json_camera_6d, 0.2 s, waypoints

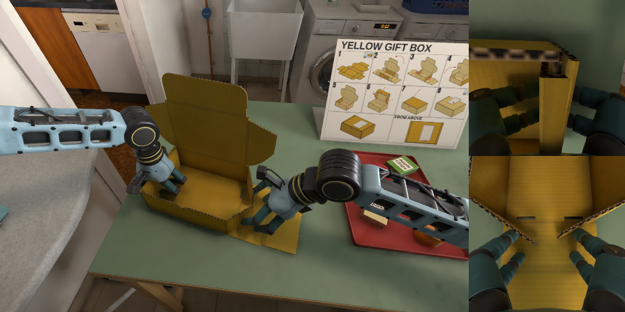R 54 127 516, -53 43 73, 33 -69 64, 70, tips 18 -44 131, 19 42 132, -19 41 132, -19 -40 132. L -192 93 593, 0 68 73, -95 -23 21, 4, tips 19 11 106, 19 -9 106, -19 -9 106, -19 10 106. Base. Head 2 47. Camera 492, 0 -68 -73
{"right": {"position": [0.054, 0.127, 0.516], "rotation": [-0.783, -0.580, -0.226, 0.327, -0.692, 0.643], "gripper": 0.070, "thumb": [0.018, -0.044, 0.131], "index": [0.019, 0.042, 0.132], "middle": [-0.019, 0.041, 0.132], "ring": [-0.019, -0.040, 0.132]}, "left": {"position": [-0.192, 0.093, 0.593], "rotation": [-0.310, 0.698, -0.646, -0.951, -0.228, 0.210], "gripper": 0.004, "thumb": [0.019, 0.011, 0.106], "index": [0.019, -0.009, 0.106], "middle": [-0.019, -0.009, 0.106], "ring": [-0.019, 0.010, 0.106]}, "base": [0.000, 0.000, 0.000], "head": [0.038, 0.821]}

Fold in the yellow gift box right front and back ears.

{"right": {"position": [0.048, 0.126, 0.519], "rotation": [-0.820, -0.546, -0.175, 0.327, -0.696, 0.640], "gripper": 0.076, "thumb": [0.018, -0.045, 0.131], "index": [0.019, 0.046, 0.131], "middle": [-0.019, 0.044, 0.131], "ring": [-0.019, -0.047, 0.131]}, "left": {"position": [-0.192, 0.097, 0.598], "rotation": [-0.317, 0.692, -0.649, -0.948, -0.229, 0.219], "gripper": 0.000, "thumb": [0.019, 0.006, 0.103], "index": [0.019, 0.001, 0.096], "middle": [-0.019, 0.001, 0.097], "ring": [-0.019, -0.002, 0.096]}, "base": [0.000, 0.000, 0.000], "head": [0.047, 0.816]}
